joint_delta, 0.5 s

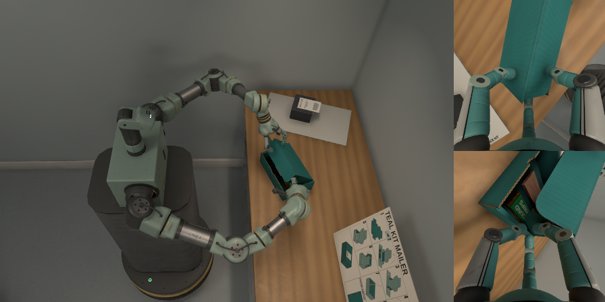R joints 72 21 -63 63 121 -73 7, 665 -6 973, 18 75 -63, 66 38 65, 12, tips 0 -14 146, 12 7 147, -12 7 146. L joints 83 47 -74 102 106 -87 142, 588 190 1007, 37 -31 -87, -48 -87 11, 54, tips 0 39 146, 28 -18 146, -27 -18 146. Torso joints 363. Base. Camera 343 -770 2356, 1 57 -82, 100 -2 0

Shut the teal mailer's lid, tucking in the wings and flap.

R467532530532481536440501i503502501m500500500 L475519498569408525533485t500499499i497503499m504501499 B500500500
